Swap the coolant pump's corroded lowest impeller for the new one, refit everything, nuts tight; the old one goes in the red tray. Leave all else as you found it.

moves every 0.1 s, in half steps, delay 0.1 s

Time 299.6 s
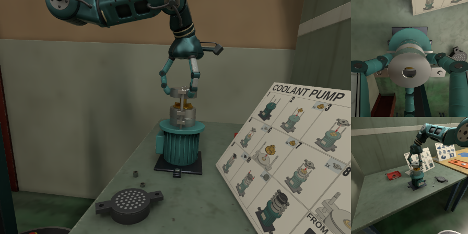C513 R506515400500600500440500420073t500455652i538522652m461523652e429462393

Rm521486494
Rm521486494
Rm521486494
Rm521486494
R498498500m521486494
R498492500m521486494
R500492500m521486494
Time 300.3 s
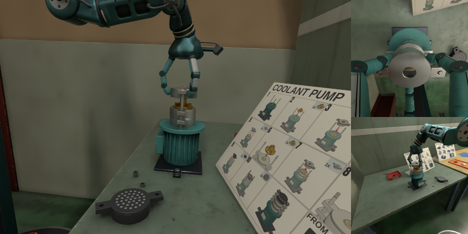C513 R506515400500600500440500420073t500455652i538522652m461523652e429462393

R500496500m521486494
R500502498m521486494
R500506500m521486494
R500506500m521486494
Rm521486494
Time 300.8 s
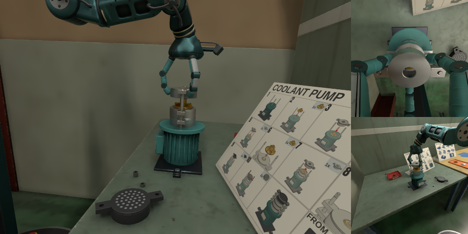C513 R506515400500600500440500420073t500455652i538522652m460523652e430462393

Rm521486494
Rm521486494
Rm521486494
R500498500m521486494
R500492500m521486494
R498492500m521486494
R498496500m521486494
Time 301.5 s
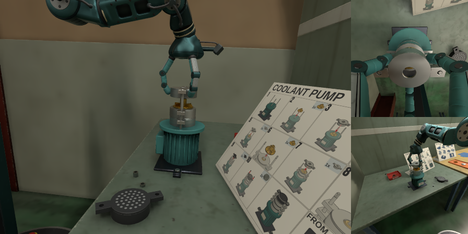C513 R506515400500600500440500420073t500455652i538522652m460523652e429462393

R498504500m521486494
R498508500m521486494
R498506500m521486494
Rm521486494
Rm521486494
Rm521485494
R498504500m521485494
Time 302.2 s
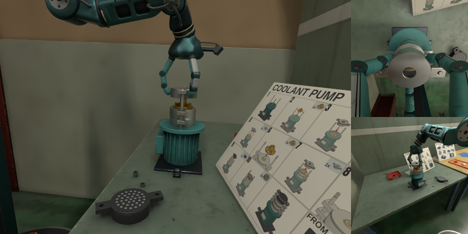C513 R506515400501600500440500420073t500455652i538522652m461523652e429462393

R498498500m521485494
R498492500m521485494
R500492500m521485494
R502496500m521485494
R502502500m521485494
R500508500m521485494
